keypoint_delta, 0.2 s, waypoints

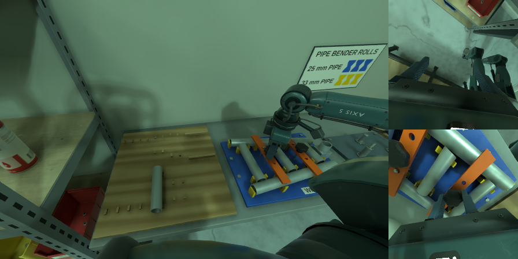R 270 402 359, 0 100 0, -46 0 -89, 39. L -454 309 -99, 0 100 0, 88 0 48, 110. Base. Head -24 40. Camera 484, 0 64 77, 100 0 0

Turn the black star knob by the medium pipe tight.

R500500499492500519508500481 L500500500 B500500500
